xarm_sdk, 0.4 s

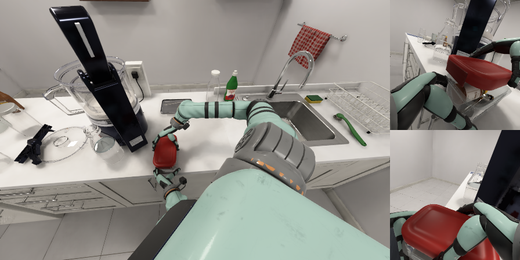R 357 -233 90, -36 42 -83, 75 66 1, 81, tips 13 -15 101, 18 93 102, 3 92 105. L 312 -194 20, 45 -78 -44, -87 -50 0, 81, tips 13 10 103, 17 -89 104, 3 -89 105. Camera 53 -63 601, 41 -51 -75, -77 -64 2
right.set_servo_cartesian([357.4, -232.6, 90.3, 179.6, -33.5, 131.3])
right.set_gripper_position(850)
right.move_thumb(13.2, -14.8, 100.9)
right.move_index(17.7, 93.3, 101.8)
right.move_middle(3.4, 91.5, 105.1)
left.set_servo_cartesian([312.4, -194.0, 20.3, -179.8, -63.7, -60.2])
left.set_gripper_position(850)
left.move_thumb(12.7, 10.4, 103.3)
left.move_index(17.5, -89.2, 103.8)
left.move_middle(3.4, -89.5, 105.3)

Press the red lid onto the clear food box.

right.set_servo_cartesian([357.2, -234.5, 89.0, 182.0, -35.2, 129.9])
right.set_gripper_position(837)
right.move_thumb(11.3, -9.8, 101.9)
right.move_index(17.7, 85.5, 103.8)
right.move_middle(4.0, 84.1, 105.8)
left.move_thumb(12.7, 10.2, 103.3)
left.move_index(17.4, -89.9, 104.0)
